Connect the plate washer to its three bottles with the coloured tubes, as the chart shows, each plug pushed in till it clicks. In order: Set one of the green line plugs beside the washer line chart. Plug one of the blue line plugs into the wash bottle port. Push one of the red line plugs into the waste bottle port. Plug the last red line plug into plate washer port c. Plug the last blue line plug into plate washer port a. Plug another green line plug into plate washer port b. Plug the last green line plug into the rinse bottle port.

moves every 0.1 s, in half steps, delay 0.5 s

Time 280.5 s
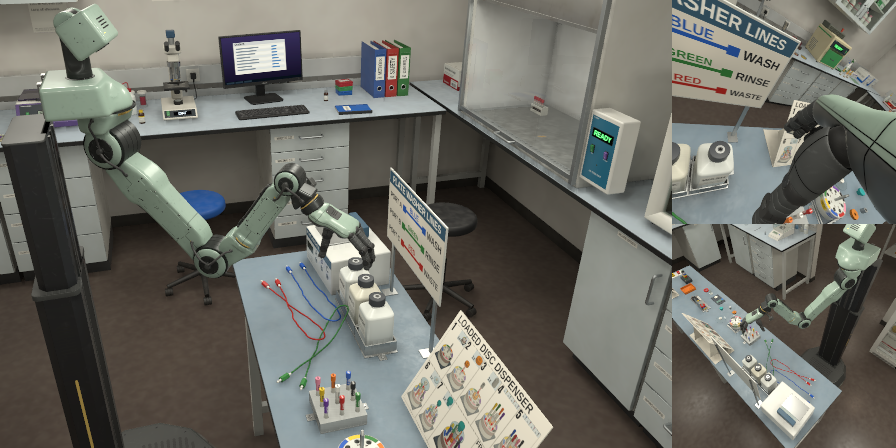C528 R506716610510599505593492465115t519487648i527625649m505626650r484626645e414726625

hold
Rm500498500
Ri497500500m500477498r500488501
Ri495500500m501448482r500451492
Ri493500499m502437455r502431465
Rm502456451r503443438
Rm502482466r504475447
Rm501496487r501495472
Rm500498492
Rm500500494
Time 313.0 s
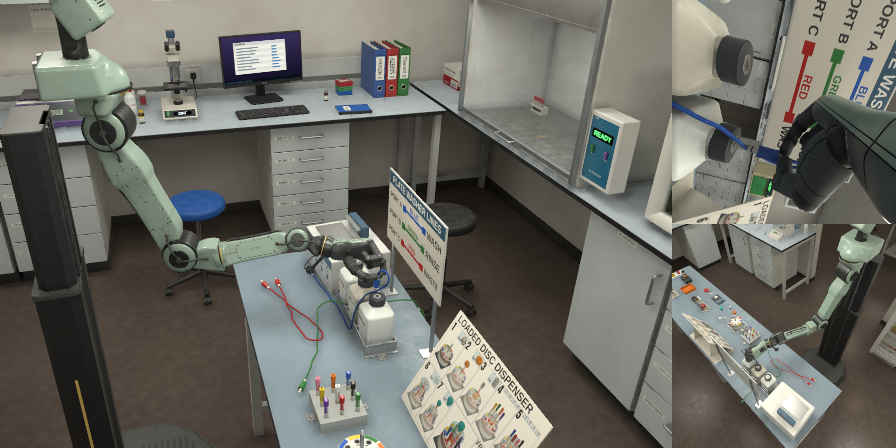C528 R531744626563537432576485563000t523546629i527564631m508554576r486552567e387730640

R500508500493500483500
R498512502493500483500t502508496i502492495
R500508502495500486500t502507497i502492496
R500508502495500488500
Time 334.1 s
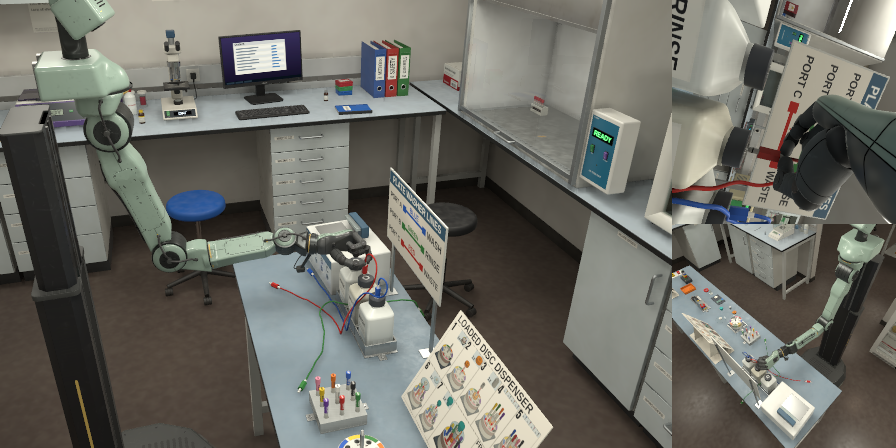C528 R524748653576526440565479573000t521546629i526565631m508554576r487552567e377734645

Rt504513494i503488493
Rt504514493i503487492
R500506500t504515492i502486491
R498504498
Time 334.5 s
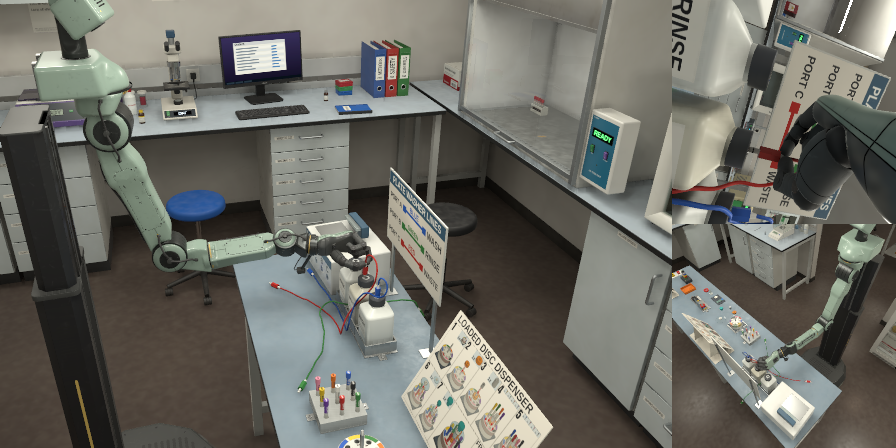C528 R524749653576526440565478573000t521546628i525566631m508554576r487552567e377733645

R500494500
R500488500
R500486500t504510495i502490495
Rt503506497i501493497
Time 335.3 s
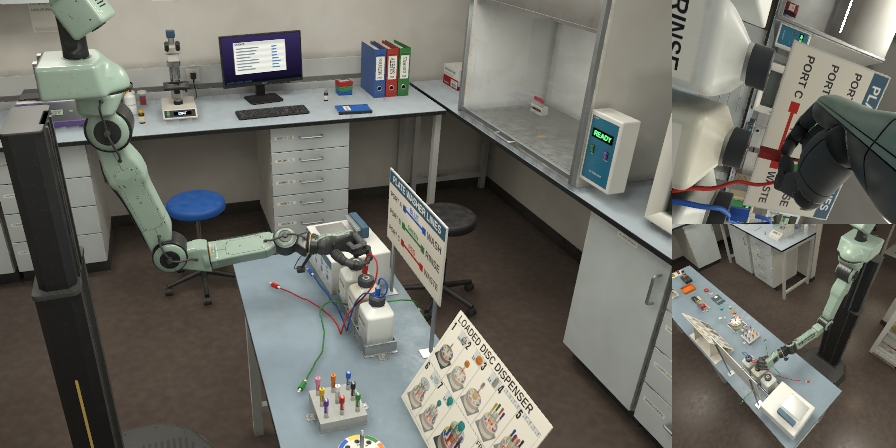C528 R524747653575526440565479573000t520548628i525565631m508554576r487552567e377734645

R502500498498500496500t503507497i501493496
R502502498496500494500
R504502498494500494500
R504504500496500494500
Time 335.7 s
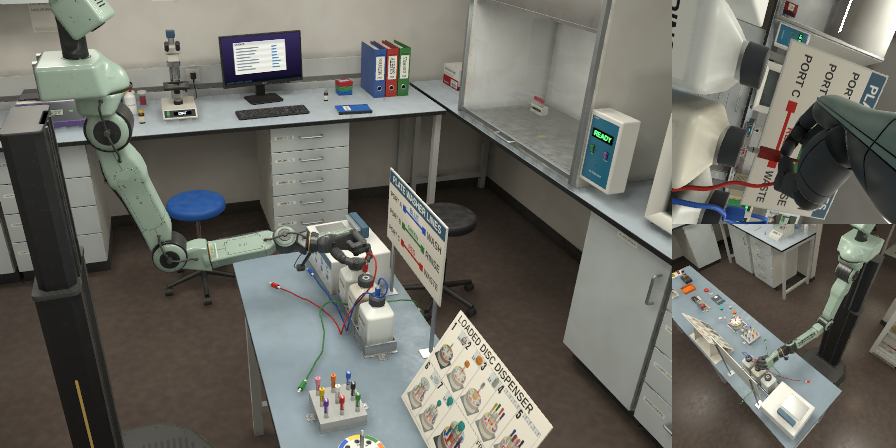C528 R524746653576526440565479573000t520547629i525566631m508554576r487552567e377734645

R502506500
R500510500
R500510500
R500510500
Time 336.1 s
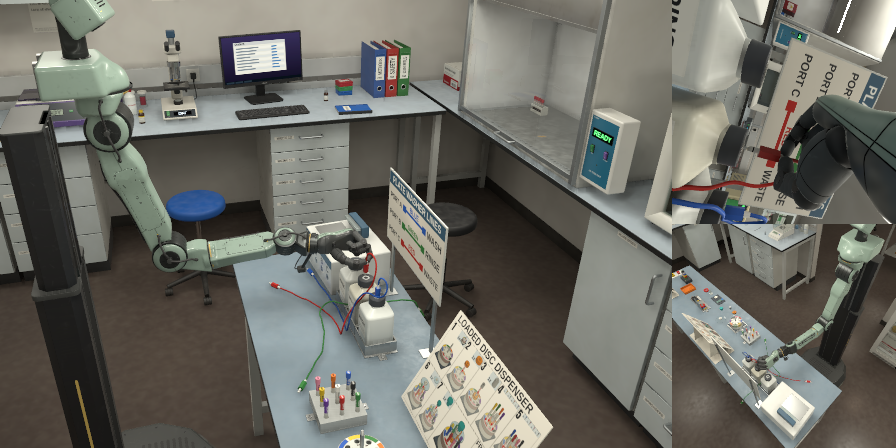C528 R524746652576524440565478573000t520547629i525566631m508554577r487551568e377733645

R500508500m500500499r500501499
R500506500
hold
Rt503508496i502492495
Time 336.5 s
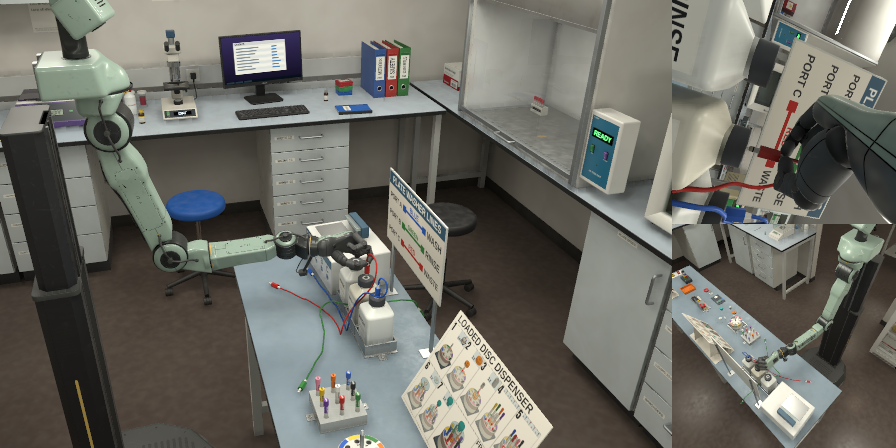C528 R525748652577520439564477573000t520547629i525566631m508554577r487551568e378733645

Rt503510495i502490494
Rt503511494i502489493
R500504500t504513493i503487492
R500510500t504514492i503486491
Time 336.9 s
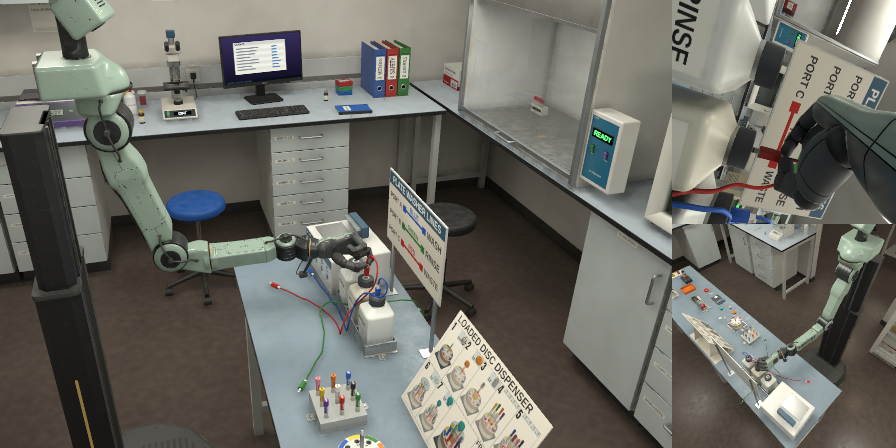C528 R525749652577520439564477573000t520547629i525566631m508554576r487552567e378733645

R500516500t504515492
R498522500
R500524500
R500526500i503485491
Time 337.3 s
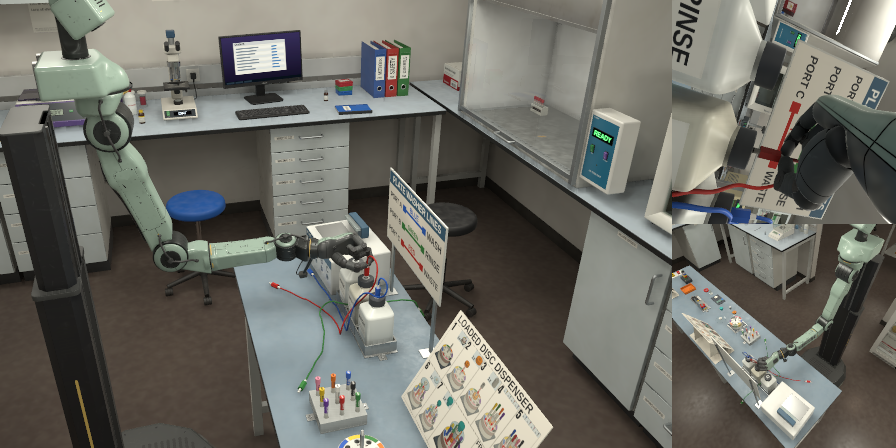C528 R525749652577521439564477573000t520547629i525566631m508554576r487552567e378733645

R498526500t505512493i503487492
Rt505510495i502489494m500500501r500499501
R500522498t505509496i502490495m500500502r500499502
R498514498
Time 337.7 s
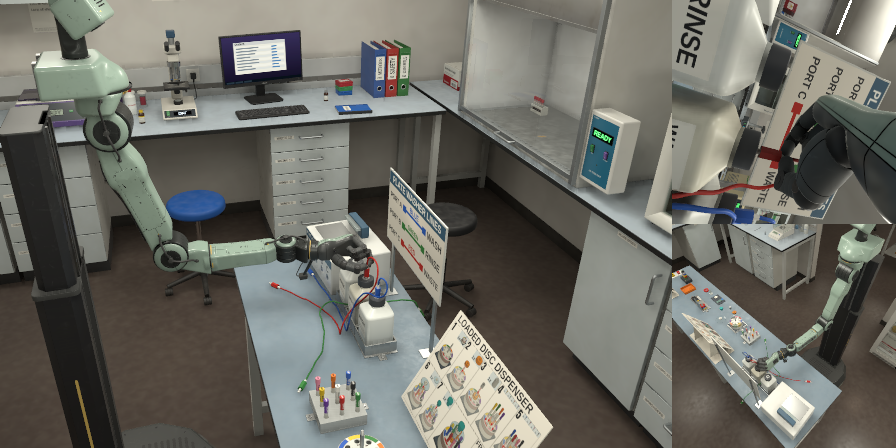C528 R525751652577520439564477573000t520547628i525566631m508554576r487552567e378733645

R498506498t505510495i502489494m500499502r500499502
R500502498498500502500
R500502498
R500502498t504506497i502492496m500500501
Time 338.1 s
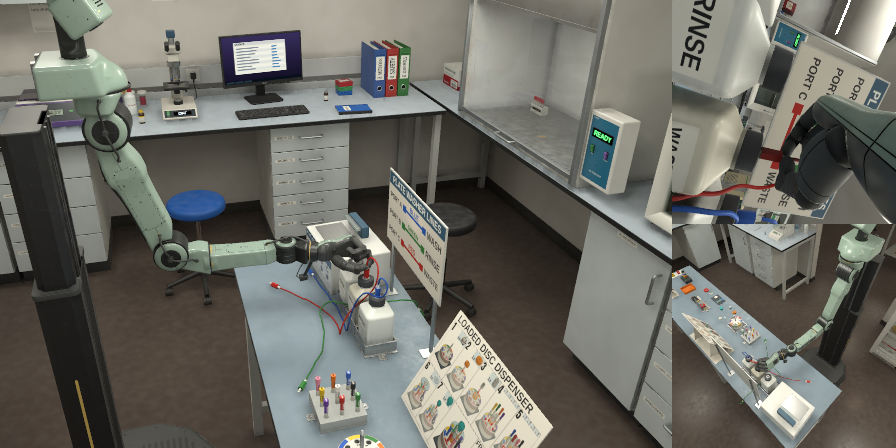C528 R525751653577520439564476573000t519548628i525566631m508554576r487552567e379733645

Rt504503498i501495497m500500503r500500502
Rm500500504r500499503
Rt503505498r500499503
Ri501494497
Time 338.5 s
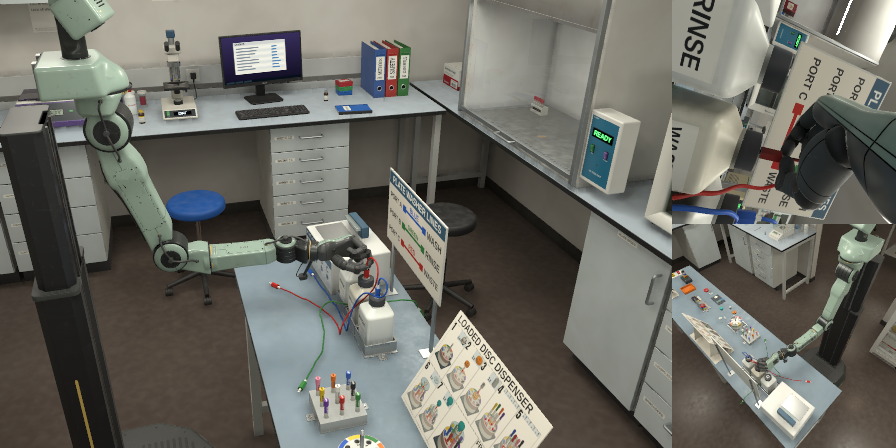C528 R525751653577520439564477573000t519548629i525566631m508553578r487550570e378733645

R500510500t503507498i501493497
R500516500t503507497
R500522500
R500528498t504508496i502491495m500500499r500500499
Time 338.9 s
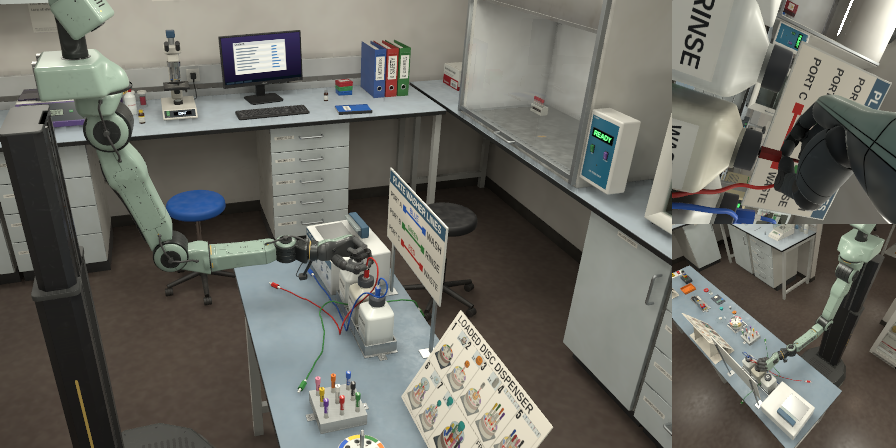C528 R525751652577520439564478573000t520546628i525566631m508553581r487550572e378733645

R500528498
R500528498
Rt506509496i502489494m500500499r500501499
hold
